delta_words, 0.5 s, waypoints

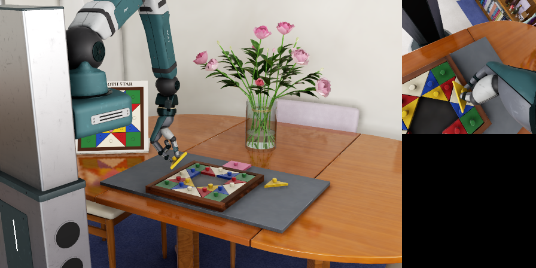R -98 538 1547, 53 81 -26, -81 57 12, 2, tips 15 35 124, 16 59 126, 7 44 67. Base. Camera 1338, 0 29 96, 100 1 0

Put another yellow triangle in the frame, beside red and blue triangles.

R right 68 up 12 near 15 tipaway 20 cw 52 tipright 10 close 2t501507498i501494498m500500498 B501500500
